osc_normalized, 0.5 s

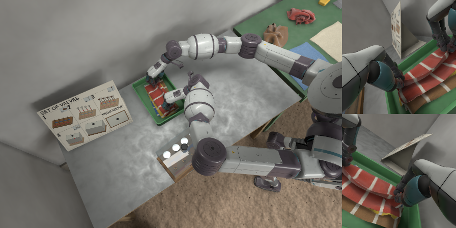R 1005 12 75, 13 20 -97, 57 79 24, 0, tips 19 48 154, 30 63 155, 6 63 155. L 858 117 78, 24 16 -96, -69 -67 -29, 0, tips 22 -48 154, 31 -64 155, 6 -63 154. Base. Camera 520 630 1268, 23 -36 -91, -91 -42 -6

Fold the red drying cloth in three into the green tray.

[-0.017, -0.027, -0.028, 0.000, 0.000, 0.000, 1.00, 0.000, 0.000, 0.000, 0.000, 0.000, 0.000, 0.000, 0.000, 0.000, -0.018, -0.029, -0.028, 0.000, 0.000, 0.000, 1.00, 0.000, 0.000, 0.000, 0.000, 0.000, 0.000, 0.000, 0.000, 0.000, 0.000, 0.000, 0.000]
